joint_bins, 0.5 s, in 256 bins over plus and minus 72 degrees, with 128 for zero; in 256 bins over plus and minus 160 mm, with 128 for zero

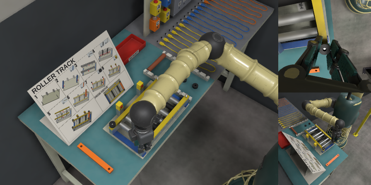R joints 105 9 96 92 -75 -97 -148, 651 200 83, 0 0 -100, -80 60 0, 23. Torso joints 405. Base. Camera 424 652 1151, 27 -51 -82, -88 -47 0

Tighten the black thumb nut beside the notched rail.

135 128 119 128 134 135 227 32 128 128 128 128
